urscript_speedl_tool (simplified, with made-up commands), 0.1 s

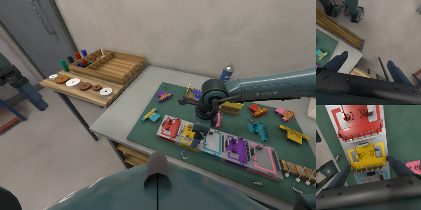R 156 421 254, 0 100 0, 37 0 93, 107. L -343 205 199, 0 100 0, -100 0 0, 110. Base. Head 0 46. Camera 1310, 0 72 70, 100 0 0

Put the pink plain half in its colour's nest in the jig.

right: speedl(in_tool([-0.004, 0.003, -0.078, 0.00, 0.00, 0.00]), a=5)
right: rq_move(6)
left: speedl(in_tool([0.000, 0.000, 0.000, 0.00, 0.00, 0.00]), a=5)
left: rq_move(0)
set_base([0.000, 0.000, 0.00])
set_head([0.00, 0.00])
